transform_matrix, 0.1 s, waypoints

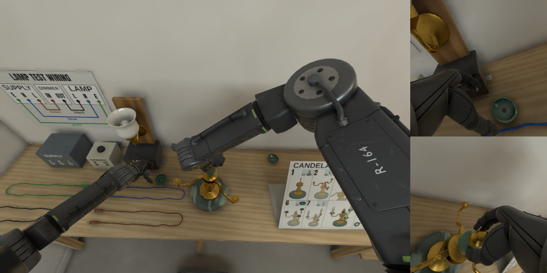R 469 5 1042, 0 3 -100, 77 -64 -2, 35, tips 12 16 104, 20 64 105, 5 64 105, -8 34 51, -18 33 45. L 514 268 881, 8 -30 -95, -96 -27 1, 70, tips 12 2 105, 20 -80 105, 5 -80 106, -8 -34 55, -18 -32 50. Base. Head 3 49. Camera 132 6 1583, 66 3 -75, 5 -100 0
right matrix: 0.642 0.766 -0.002 0.469 0.766 -0.642 0.025 0.005 0.018 -0.018 -1.000 1.042; gripper: 0.035; thumb: 0.012 0.016 0.104; index: 0.020 0.064 0.105; middle: 0.005 0.064 0.105; ring: -0.008 0.034 0.051; little: -0.018 0.033 0.045
left matrix: 0.262 -0.962 0.078 0.514 -0.914 -0.273 -0.300 0.268 0.310 0.007 -0.951 0.881; gripper: 0.070; thumb: 0.012 0.002 0.105; index: 0.020 -0.080 0.105; middle: 0.005 -0.080 0.106; ring: -0.008 -0.034 0.055; little: -0.018 -0.032 0.050
base: 0.000 0.000 0.000
head: 0.051 0.850

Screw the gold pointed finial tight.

right matrix: -0.273 0.962 -0.022 0.467 0.962 0.273 0.012 0.005 0.017 -0.018 -1.000 1.043; gripper: 0.036; thumb: 0.012 0.015 0.104; index: 0.020 0.063 0.105; middle: 0.006 0.064 0.105; ring: -0.008 0.034 0.054; little: -0.017 0.033 0.049
left matrix: 0.262 -0.962 0.078 0.514 -0.914 -0.273 -0.300 0.267 0.310 0.007 -0.951 0.881; gripper: 0.069; ring: -0.008 -0.034 0.054; little: -0.018 -0.032 0.049
head: 0.036 0.846
